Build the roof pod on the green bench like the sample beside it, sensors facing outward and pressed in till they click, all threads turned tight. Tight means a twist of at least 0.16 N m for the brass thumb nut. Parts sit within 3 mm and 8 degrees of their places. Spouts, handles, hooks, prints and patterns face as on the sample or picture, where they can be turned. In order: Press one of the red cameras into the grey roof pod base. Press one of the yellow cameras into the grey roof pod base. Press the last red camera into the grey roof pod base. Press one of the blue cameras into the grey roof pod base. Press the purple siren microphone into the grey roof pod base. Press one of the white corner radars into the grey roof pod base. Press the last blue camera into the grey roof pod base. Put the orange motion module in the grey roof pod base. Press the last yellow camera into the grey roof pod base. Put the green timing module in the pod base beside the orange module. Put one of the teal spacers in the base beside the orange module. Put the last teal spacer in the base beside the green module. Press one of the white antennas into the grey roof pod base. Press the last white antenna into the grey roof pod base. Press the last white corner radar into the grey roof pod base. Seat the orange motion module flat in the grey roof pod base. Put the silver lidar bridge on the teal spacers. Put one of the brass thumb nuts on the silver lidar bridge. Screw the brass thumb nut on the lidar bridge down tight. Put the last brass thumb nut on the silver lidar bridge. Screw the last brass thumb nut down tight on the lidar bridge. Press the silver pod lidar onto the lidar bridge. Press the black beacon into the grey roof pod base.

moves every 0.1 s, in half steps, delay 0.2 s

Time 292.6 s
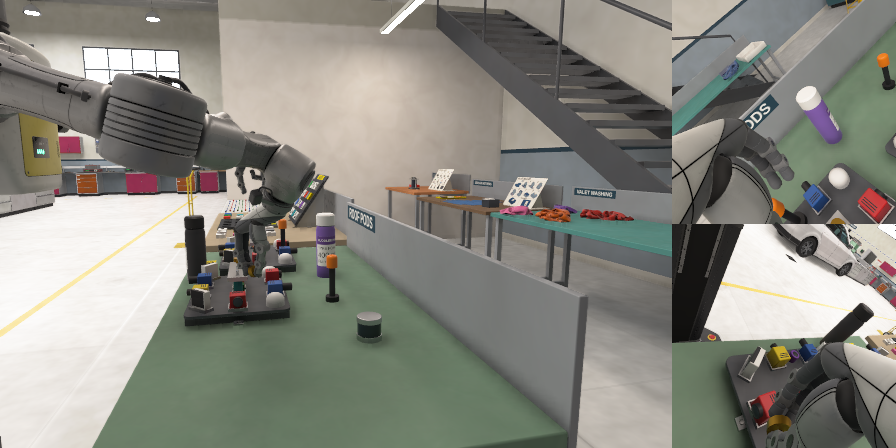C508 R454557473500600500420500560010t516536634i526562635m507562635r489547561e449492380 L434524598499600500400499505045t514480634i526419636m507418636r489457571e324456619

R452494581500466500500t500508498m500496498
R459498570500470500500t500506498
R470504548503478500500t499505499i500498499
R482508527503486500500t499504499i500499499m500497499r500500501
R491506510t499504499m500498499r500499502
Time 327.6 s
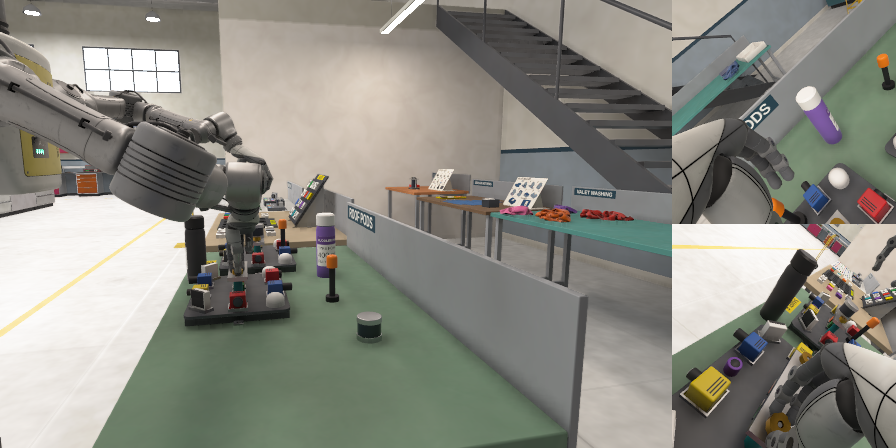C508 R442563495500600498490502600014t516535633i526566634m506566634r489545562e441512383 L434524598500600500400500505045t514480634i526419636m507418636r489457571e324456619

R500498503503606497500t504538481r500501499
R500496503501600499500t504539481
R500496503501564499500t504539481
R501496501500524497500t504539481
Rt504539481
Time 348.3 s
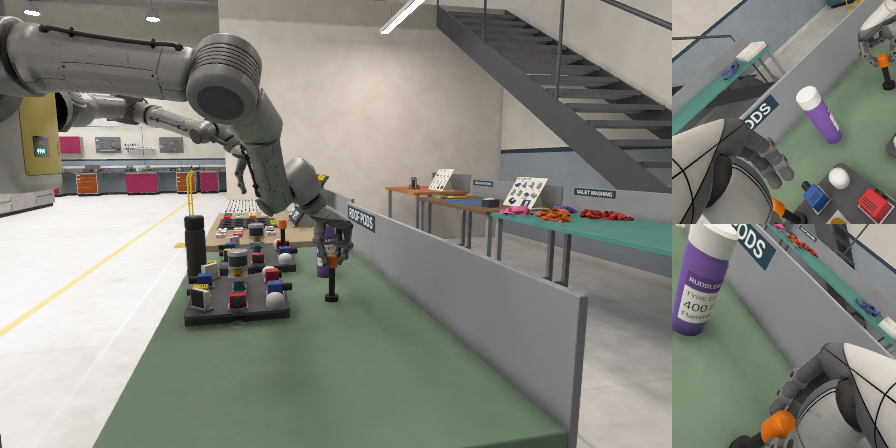C508 R498562510500600500580500560020t515530634i526565635m507566635r489544565e458470417 L434524598500600500400500505045t514480634i526419636m507418636r489457571e324455619

R447456506500496500500t502521494m500489496e501462499
R427456507500494500500t502523493i498488496m500488495r500501498e503470494
R414462509500494500500t502525492i498487495m500487494e500478497
R410468511500494500500t502525492r500502499e500482503
R410474511499494501500t502525492e500484508
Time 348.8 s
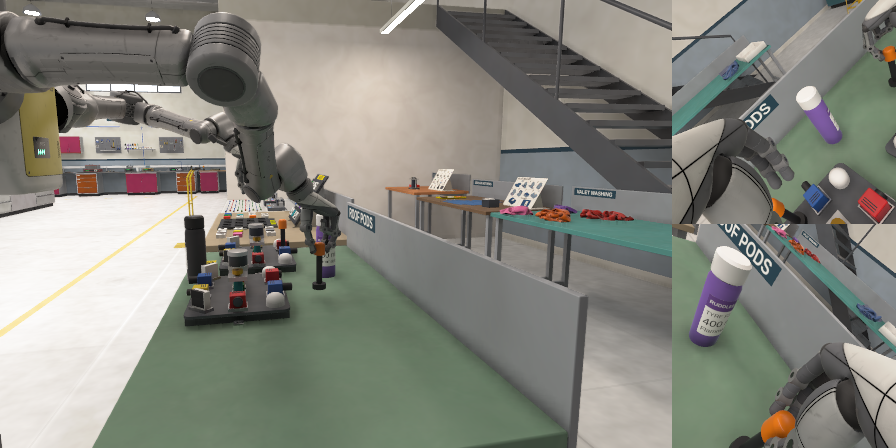C508 R486552512500600500578499562019t515530634i525565636m506566635r489545561e459463414 L434524598500600500400500505045t514480634i526419636m507418636r489457571e324455619

R413484511499494501500t502526491i498488496e499492516
R421492510t502526491e501498517
R444500506500496500500t502525491
R465502503t501525492
R482502500500498503500t501525492
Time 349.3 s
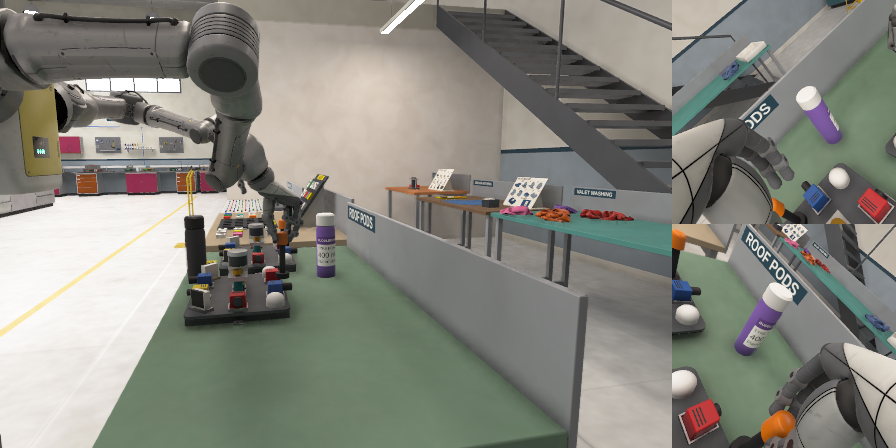C508 R464548515501600500576499565019t515530634i526565635m506566635r489547560e459461417 L434524598500600500400500505045t514480634i526419636m507418636r489457571e324455619

Rt501525492
Rt501525492
Rt501525492
R499500499t501525492
R498510496501500496500t501525492
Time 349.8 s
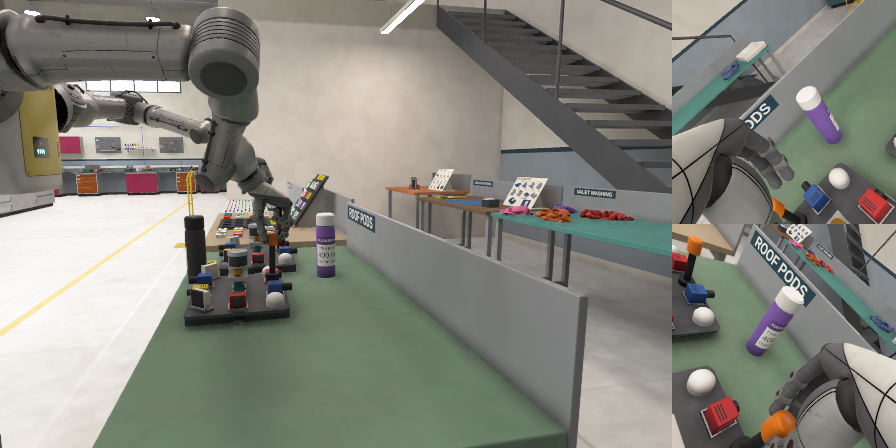C508 R461549515500600500575500566019t515530634i526565635m506565635r489547560e459462417 L434524598500600500400500505045t514480634i526419636m507418636r489457571e324455619

R498522496501500493500t501525492
R498524496t501525492
R498518496t501525492
R497514497t501525492
R497514497t501525492
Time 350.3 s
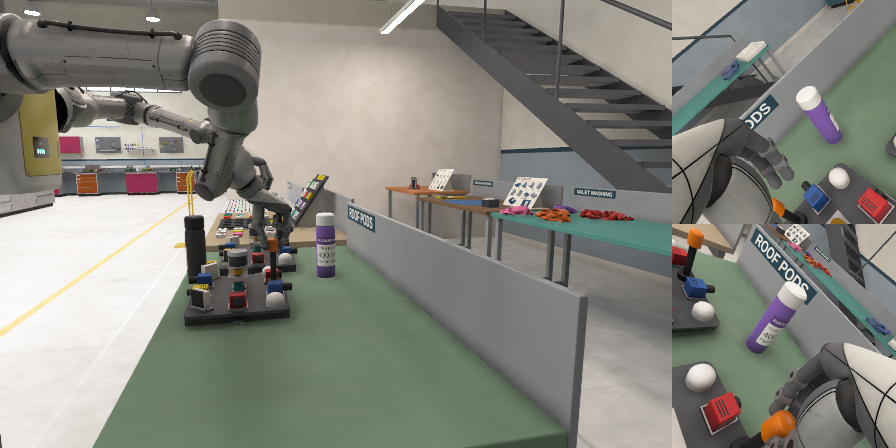C508 R461553515503600500575498566019t515530634i526565635m506565635r489547560e459466418 L434524598500600500400500505045t514480634i526419636m507418636r489457571e324455619

R499508499t501525492
Rt501525492
Rt501525492
Rt501525492
Rt501530489i497486494m499485492
R500500497t503539483i496481492m499480489
R498504496t503541482i496480492m499479489
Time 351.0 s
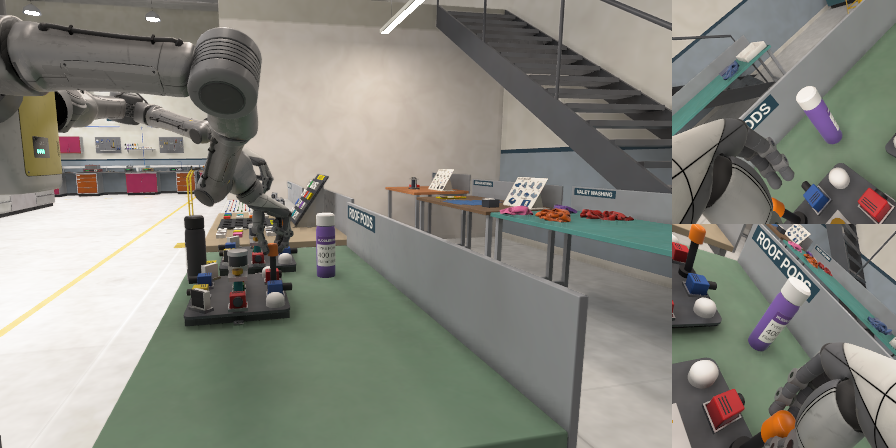C508 R461555515503600500575498566019t515530634i526565635m506565635r489547560e459469418 L434524598500600500400500505045t514480634i526419636m507418636r489457571e324455619

R497508497t504542481i497479491m500479489
R500514497t503541481i497478491e499510507
R500520497t503541481e499512507
R498526496t503542481i495479491e499518504
R498532496t505543480m495479490e497526506
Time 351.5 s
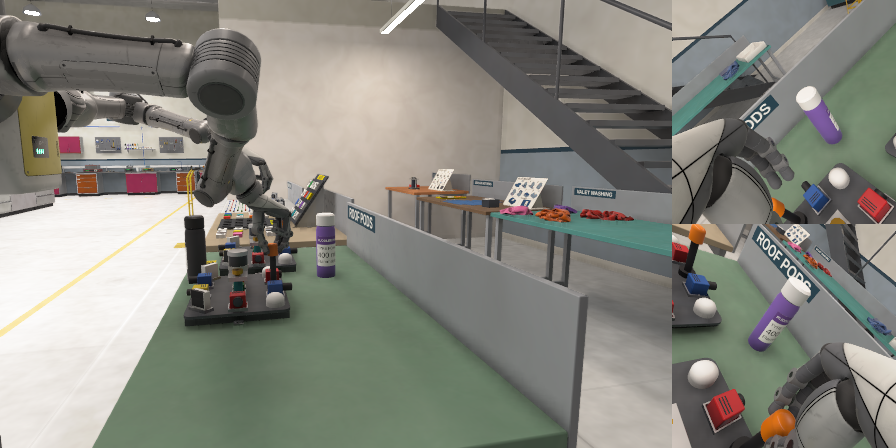C508 R461556515503600501575497566018t515531634i527564635m510566635r489547560e458469418 L434524598500600500400500505045t514480634i526419636m507418636r489457571e324455619

R497536497t506543480e497526506
Rt505543480
R500534497t505542481m504484492
Rt505541481
Rt505542481
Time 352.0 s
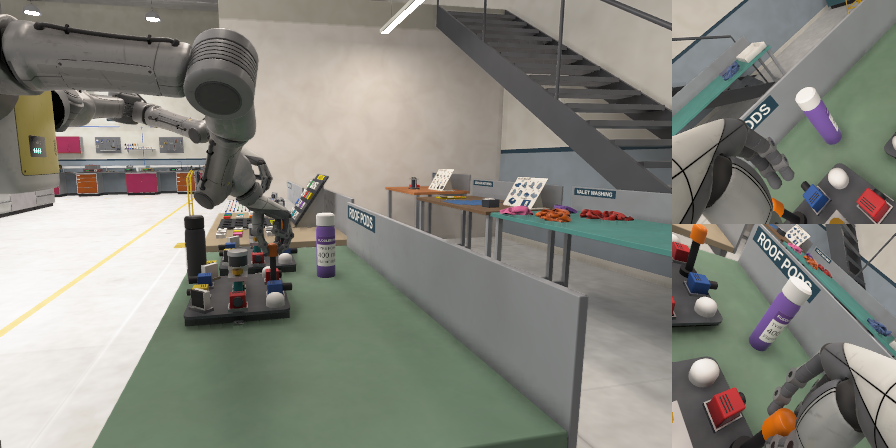C508 R461556515503600501574497567014t516532633i528564635m500560633r489547560e458469419 L434524597500600500400500505045t514480634i526419636m507418636r489457571e324456619

R499532499t505542481
R499522499t505542481
R499512499t505542481
R499502499t505542481
R497494500t505542481
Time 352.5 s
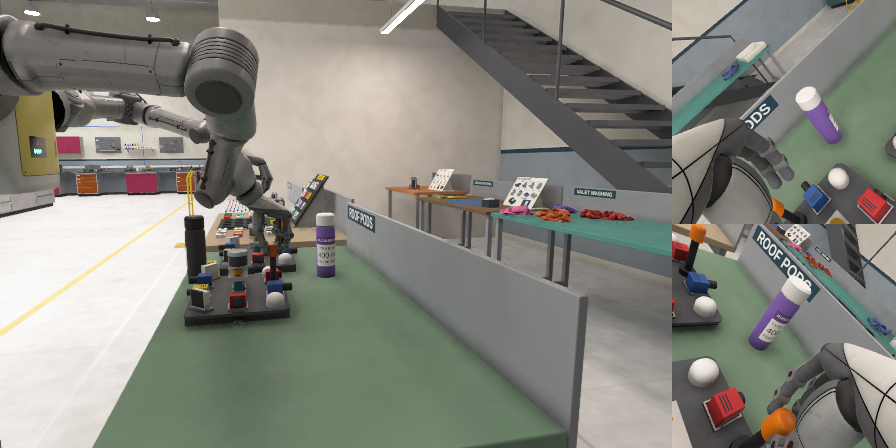C508 R461556515503600501575498566015t515532633i528564635m503561634r489547560e458469418 L434524598500600500400500505045t514480634i526419636m507418636r489457571e325456619

R497494500t505542481m503483490
R497494500t505542481
Rt505541481m500481489
Rt505541481i492477490
Rt504531489i494483494m498484492
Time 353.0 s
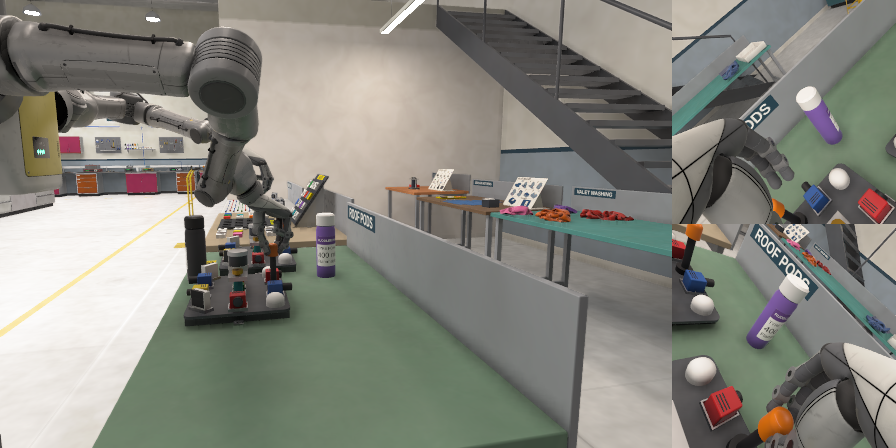C508 R461556514503600500576498565016t516532633i530565636m508564635r489547560e459468418 L434524598500600500400500505045t514480634i526419636m507418636r489457571e324455619

R497496500501498501500t501511497i498494498m499494497
R500498497t500500499i501500500m501500500
R501498496500500500500t500500499i501501500m501501500
Rt500500499
Rt500501500i500501500m501502500
